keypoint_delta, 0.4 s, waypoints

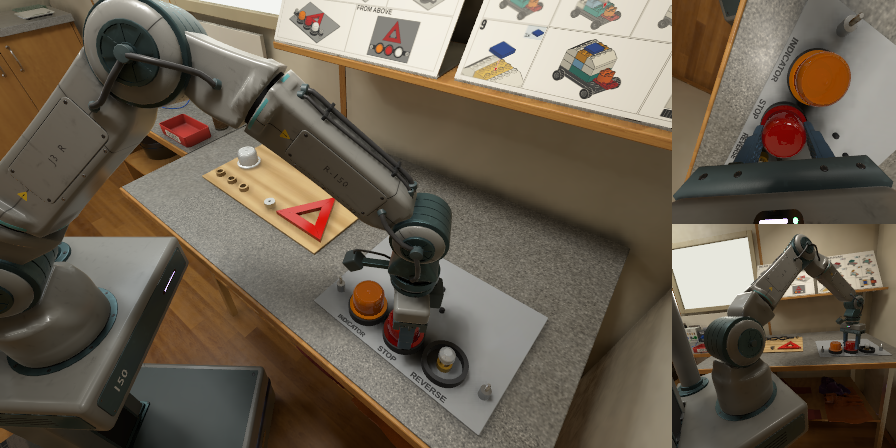R 89 532 314, -1 100 0, 15 1 99, 55. Base. Camera 1355, -3 68 73, 100 5 0

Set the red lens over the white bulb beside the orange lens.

R499499501499500481505501515 B500500500
